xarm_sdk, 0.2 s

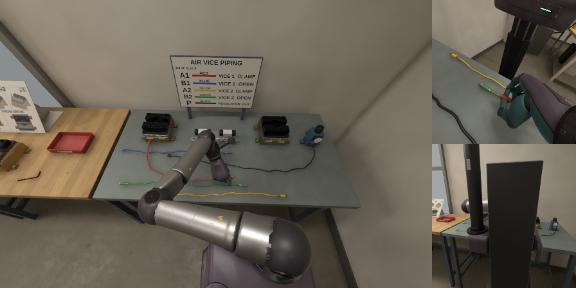R 376 103 41, 6 -38 -92, -99 -17 0, 0, tips 19 38 105, 18 61 107, 6 44 64, -10 41 57, -21 40 52. Base. Head 2 54. Camera 15 159 821, 59 2 -81, 3 -100 0
arm.set_servo_cartesian([376.1, 103.4, 41.4, 180.0, -22.8, -80.3])
arm.set_gripper_position(0)
arm.move_thumb(18.5, 38.3, 104.8)
arm.move_index(18.1, 61.0, 106.6)
arm.move_middle(6.3, 43.8, 63.8)
arm.move_ring(-9.5, 40.8, 57.3)
arm.move_little(-21.4, 40.5, 52.0)
base.move(0.0, 0.0, 0.0)
head.move(2.0, 54.0)

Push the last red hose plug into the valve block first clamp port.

arm.set_servo_cartesian([390.8, 131.7, 65.2, 179.8, -22.9, -68.4])
arm.move_thumb(19.3, 49.9, 97.7)
arm.move_index(20.1, 48.2, 100.2)
arm.move_middle(6.3, 43.7, 63.6)
arm.move_ring(-10.1, 41.4, 56.5)
arm.move_little(-21.0, 40.5, 51.9)
